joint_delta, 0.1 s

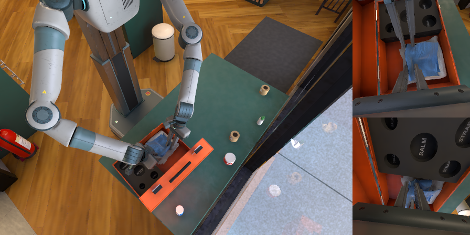R joints 58 51 -92 78 -80 47 -68, 601 -327 51, 6 41 -91, -99 11 -1, 20. L joints 64 -12 -105 43 96 -46 -45, 610 -239 51, -3 -41 -91, -100 10 -1, 20. Torso joints 928. Base. Camera 920 -534 1103, -33 37 -87, 76 65 -1

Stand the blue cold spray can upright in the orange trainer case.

R514521497534483500527500 L519517490549482507547500 B500500500
